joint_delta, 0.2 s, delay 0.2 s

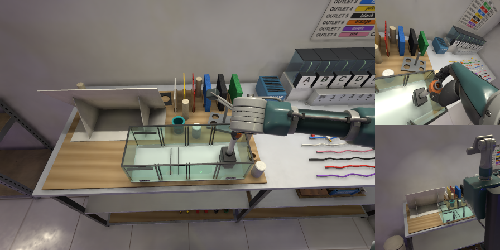R joints 84 53 -99 127 42 -92 119, 490 -168 222, 9 10 -99, 76 -65 0, 28, tips 15 25 124, 24 68 125, 6 69 125, -10 43 56, -22 41 51. Torso joints 773. Base. Head 0 52. Camera 129 -4 708, 62 0 -79, 0 -100 0

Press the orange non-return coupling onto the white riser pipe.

R495499498497494503501485t503523493i498488497m500490496r500500500l500500500 B500500500
